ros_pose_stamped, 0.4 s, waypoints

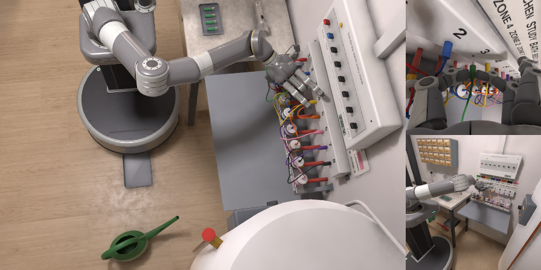R 378 726 255, 48 71 -51, 71 3 71, 9, tips 0 -19 158, 30 102 173, 0 13 161, -30 101 173. Base. Camera 955 191 1597, -30 9 -95, 11 99 6
pose: {position: {x: 0.3782, y: 0.7264, z: 0.2546}, orientation: {x: -0.490, y: -0.717, z: -0.495, w: 0.004}}
gripper: {position: 0.0089}
thumb: {thumb_x: 0.0000, thumb_y: -0.0190, thumb_z: 0.1577}
index: {index_x: 0.0303, index_y: 0.1020, index_z: 0.1730}
middle: {middle_x: 0.0000, middle_y: 0.0133, middle_z: 0.1605}
ring: {ring_x: -0.0303, ring_y: 0.1013, ring_z: 0.1731}
base: {forward: 0.0000, left: 0.0000, turn_left: 0.000}

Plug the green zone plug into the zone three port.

pose: {position: {x: 0.3774, y: 0.7384, z: 0.2542}, orientation: {x: -0.481, y: -0.713, z: -0.510, w: 0.021}}
gripper: {position: 0.0000}
thumb: {thumb_x: 0.0000, thumb_y: -0.0066, thumb_z: 0.1505}
index: {index_x: 0.0303, index_y: 0.0973, index_z: 0.1748}
middle: {middle_x: 0.0000, middle_y: -0.0074, middle_z: 0.1473}
ring: {ring_x: -0.0303, ring_y: 0.0971, ring_z: 0.1753}
